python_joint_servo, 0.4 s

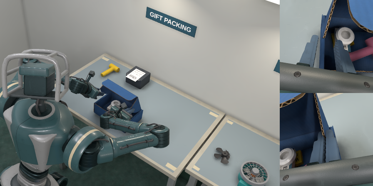R joints 86 33 -111 126 2 -92 113, 508 -105 136, 95 -4 -30, -6 -100 -7, 2. L joints 83 41 -91 127 32 -83 79, 496 109 148, 77 -5 -64, -15 -98 -9, 30. Torso joints 343. Base. Camera -525 -781 1312, 65 40 -65, 58 -81 9
right.servo_j([1.502, 0.580, -1.946, 2.192, 0.038, -1.604, 1.965])
right.gripper.move(0.002)
left.servo_j([1.449, 0.717, -1.580, 2.214, 0.567, -1.451, 1.370])
left.gripper.move(0.030)
torso.move(0.343)
base.move(0.000, 0.000, 0.000)

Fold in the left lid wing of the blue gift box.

right.servo_j([1.498, 0.582, -1.949, 2.190, 0.032, -1.596, 1.971])
right.gripper.move(0.000)
left.servo_j([1.465, 0.689, -1.555, 2.136, 0.603, -1.421, 1.325])
